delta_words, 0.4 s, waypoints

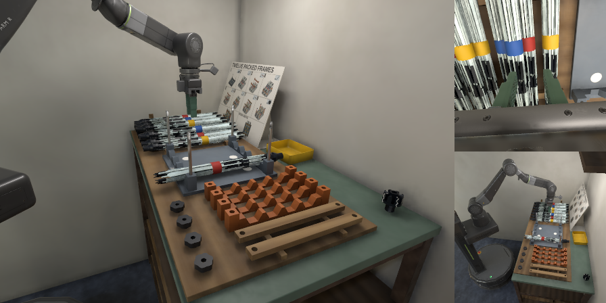R -126 212 907, 0 100 -1, 41 -1 -91, 37. Base. Camera 343, 0 37 93, 100 -1 0

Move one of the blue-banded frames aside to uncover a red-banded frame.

R left 11 down 28 away 24 tipaway 0 B500500500
